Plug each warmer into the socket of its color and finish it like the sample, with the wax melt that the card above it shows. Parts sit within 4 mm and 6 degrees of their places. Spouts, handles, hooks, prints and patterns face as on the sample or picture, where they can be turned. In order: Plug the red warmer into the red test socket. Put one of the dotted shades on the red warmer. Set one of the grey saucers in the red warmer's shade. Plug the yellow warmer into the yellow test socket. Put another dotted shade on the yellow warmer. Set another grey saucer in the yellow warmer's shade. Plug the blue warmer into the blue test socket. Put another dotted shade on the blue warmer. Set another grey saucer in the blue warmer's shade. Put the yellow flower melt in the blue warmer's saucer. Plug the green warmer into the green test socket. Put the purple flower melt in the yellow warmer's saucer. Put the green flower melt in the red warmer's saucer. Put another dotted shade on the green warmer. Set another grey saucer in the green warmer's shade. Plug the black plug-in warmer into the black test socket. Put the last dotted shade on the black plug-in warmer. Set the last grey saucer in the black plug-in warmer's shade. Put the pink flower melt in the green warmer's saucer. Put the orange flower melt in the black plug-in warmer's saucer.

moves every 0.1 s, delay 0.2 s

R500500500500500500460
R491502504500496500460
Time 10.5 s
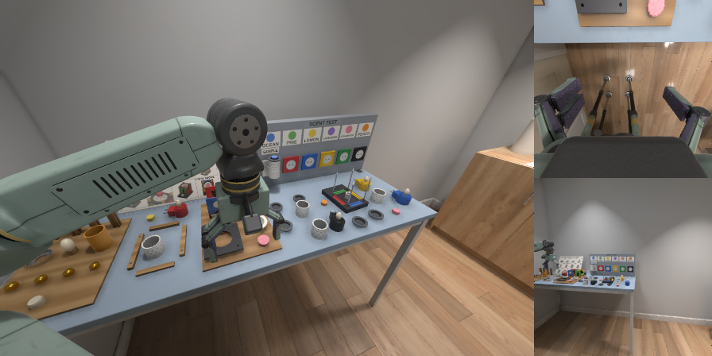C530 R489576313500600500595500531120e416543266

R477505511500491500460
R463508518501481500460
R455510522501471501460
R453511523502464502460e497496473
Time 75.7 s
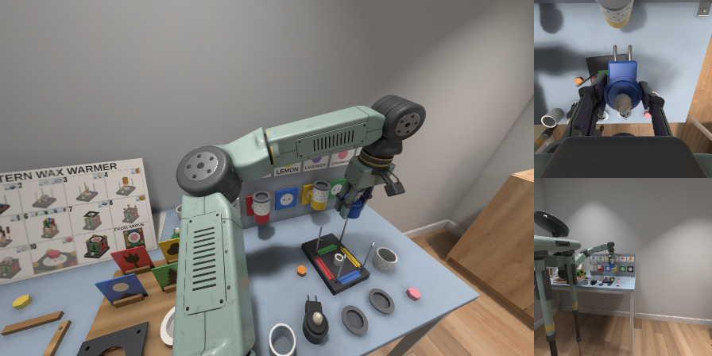C530 R555578346497599514596499529050e471542321

R456530516e461514487
R459531514
R466528511
R476520508
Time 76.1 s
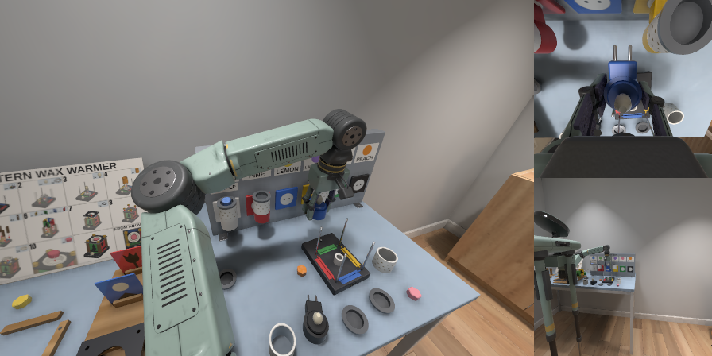C530 R537585352496599513595500530050e454548317

R488510504
hold
hold
hold
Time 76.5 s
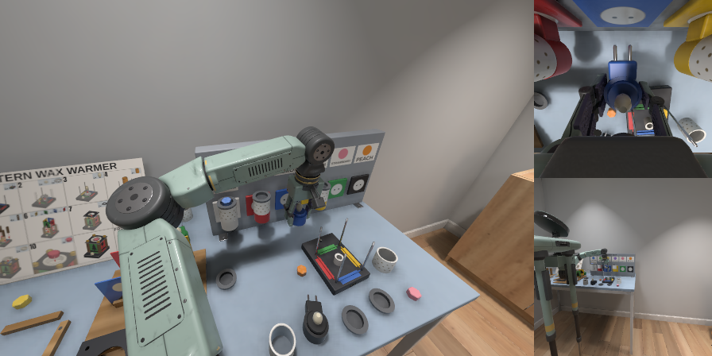C530 R524596357496599513595500530050e445553314

hold
R498500509
R496500518500501500500
R495501519
R496500513
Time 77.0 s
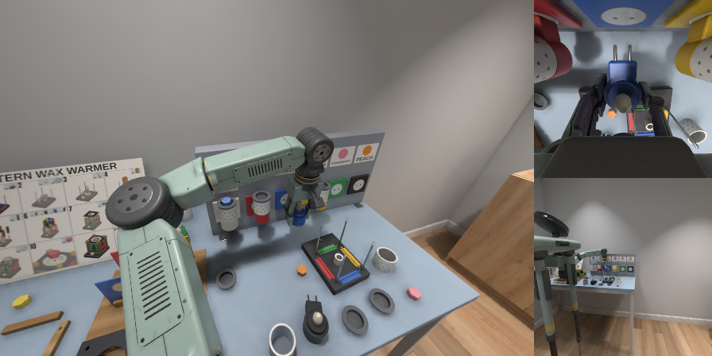C530 R524596358496599513595500530050e445554314

R497500509
R498500508
R499500506
hold
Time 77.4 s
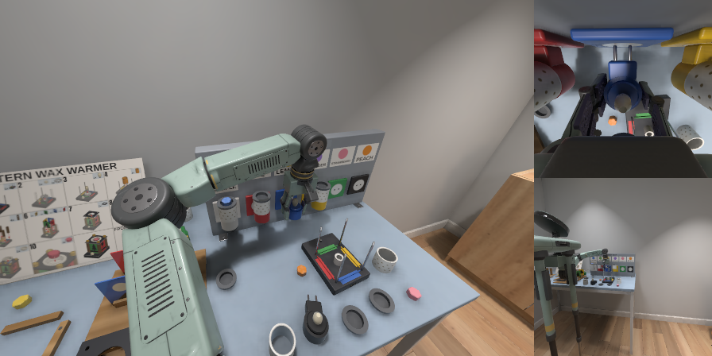C530 R522596364496599513596500529050e446554315

hold
R498499509
R495499515
R494499520503500500500
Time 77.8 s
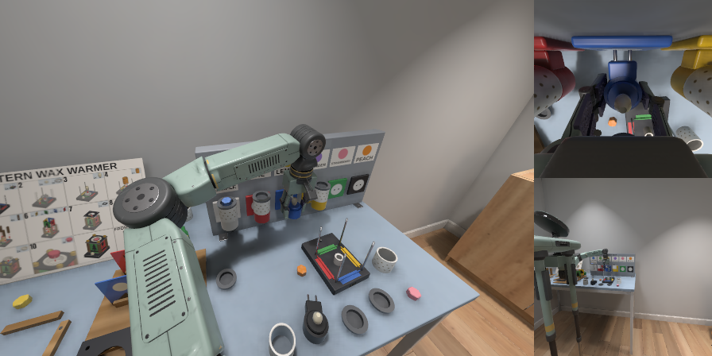C530 R522596365496599513596500529050e446555315

R494498519504500501500
R495498520
R496498516
R496498516
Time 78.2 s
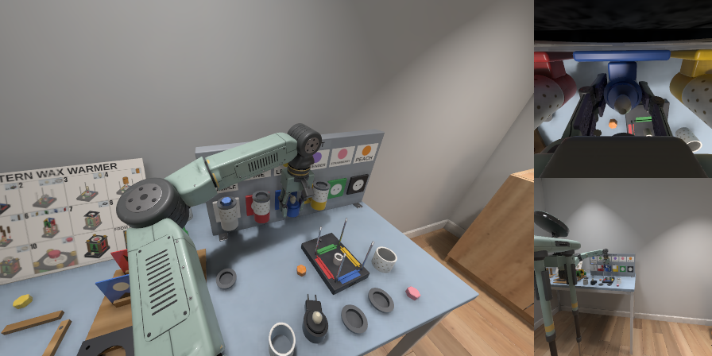C530 R521597368496599511596500529050e447555317

R496498515
R498499507505500500500
R501499499504500500500
R501499497503500500500
R501499497
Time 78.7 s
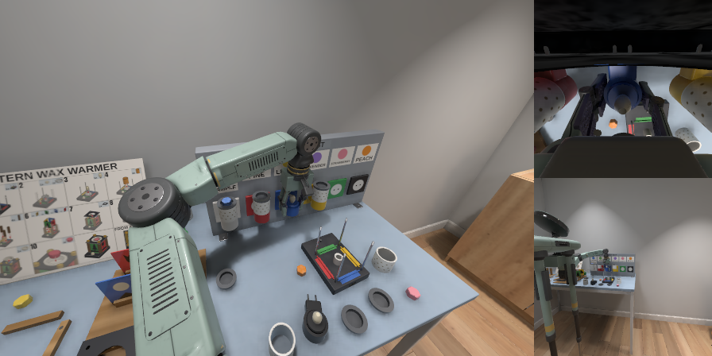C530 R521596369496599511596500529050e447555317

hold
hold
hold
R501500498500500500518
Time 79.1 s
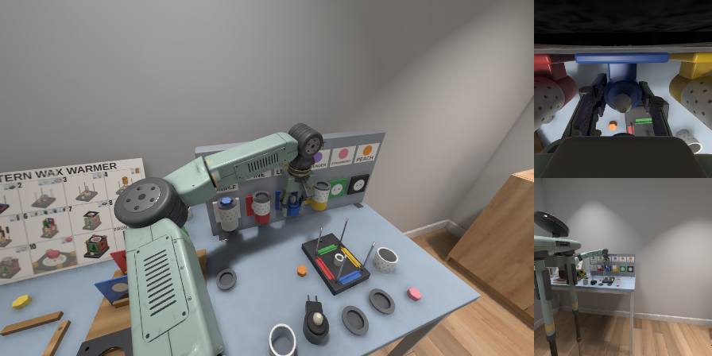C530 R521596368496599513596500529050e447555315

R501500499
hold
R499500501
hold
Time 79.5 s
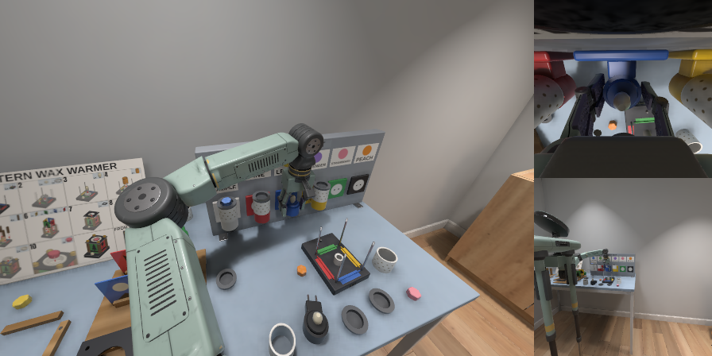C530 R521596368496599514596500529061e447555316

R500498500
R501489499
R500476498
R496461495500499500500
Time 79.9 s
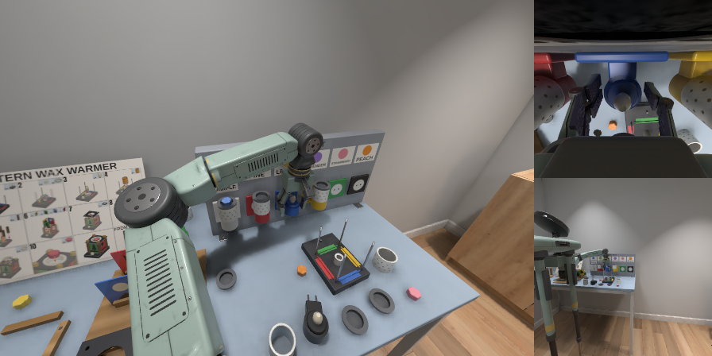C530 R521596368496599513596500529068e447555315

R490452492499498500500
R481451488499498500500
R471457485500498500500
R459468483500498500500
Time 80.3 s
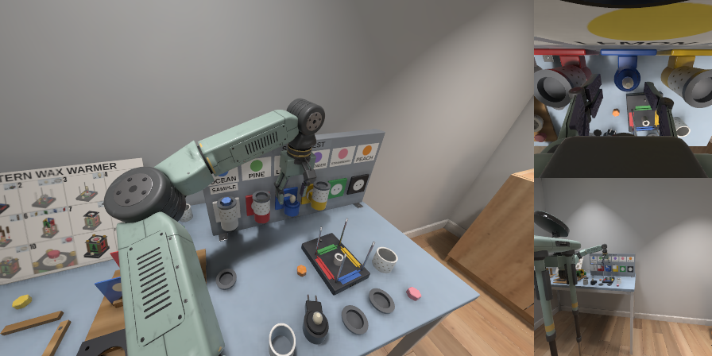C530 R518579365496599513595500530068e448548313

R450478482499498500500
R445488482499498500500
R444493482499498500500
R444497482499497500500e468499459
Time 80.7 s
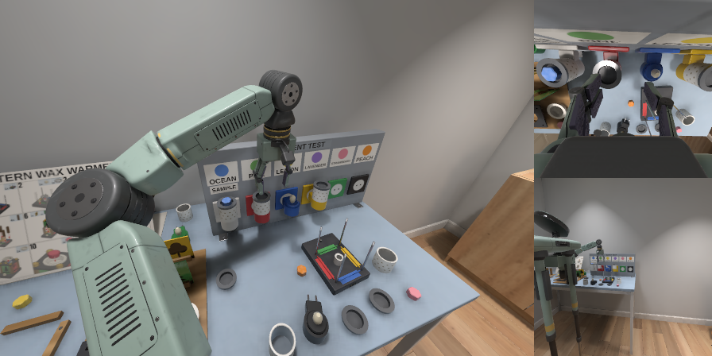C530 R501567358496599513594499533068e439543303

R444500483e471498457
R443502484499498501500e473503459
R444505485499498500500e477501457
R444509487499497500500e479503458
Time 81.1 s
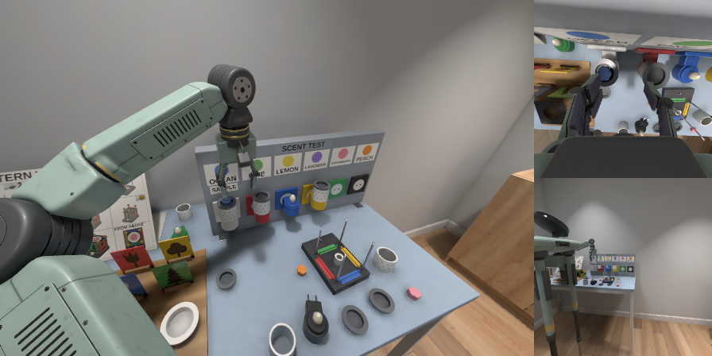C530 R480565352496599512593499536068e425544287

R445512490499497500500e482509465
R446519497499497500500e486506468
R448525506e490506476
R454527516500498501500
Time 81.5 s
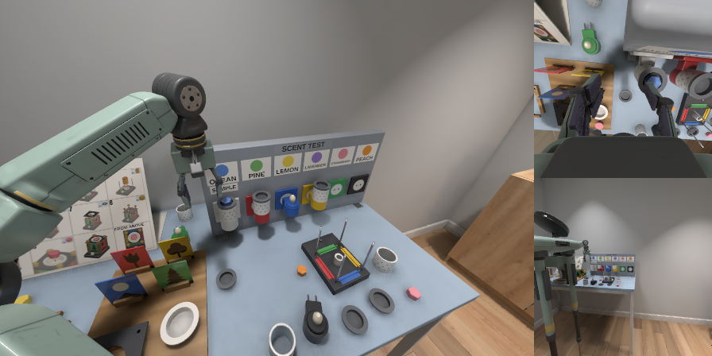C530 R454570346496599511592499539068e416547271

R459530526500498501500
R465532535500497500500
R470532540500497500500
R474531543
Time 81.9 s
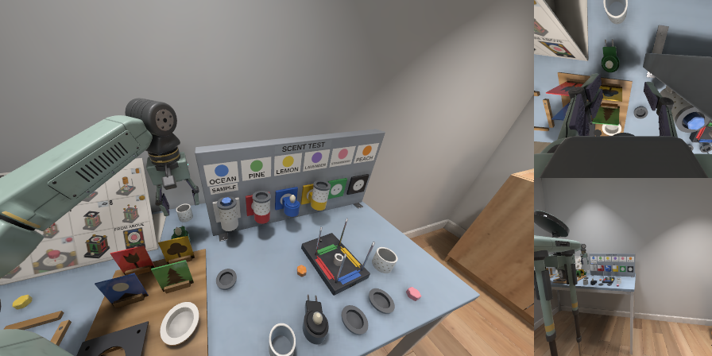C530 R436581353496599510591499542068e412551266

R477531545500498501500
R479531546
R480531545501498501500
R484526537
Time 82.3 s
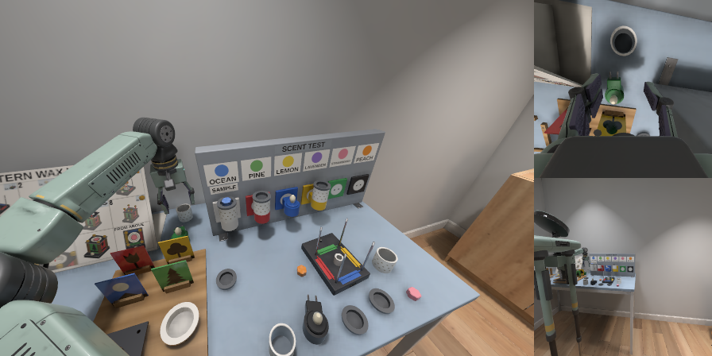C530 R425594371496600509589500545068e414558277

R488519528501499501500
R494510516
R499503507
hold
